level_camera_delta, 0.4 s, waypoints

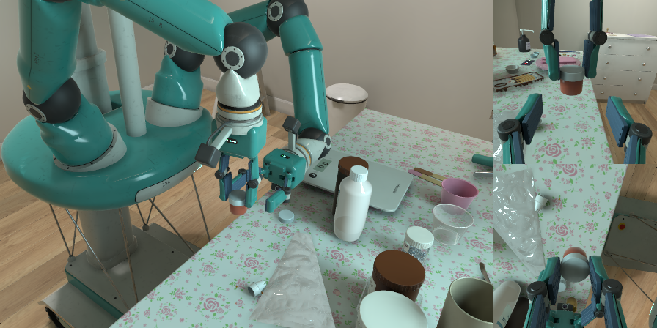R -6 396 540, 0 100 0, -92 0 40, 32. L 16 429 579, -59 0 -81, -81 0 59, 70. Camera 543, 1 53 85, 100 -2 0

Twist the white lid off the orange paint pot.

R489551473499592500468 L526500536500500500526
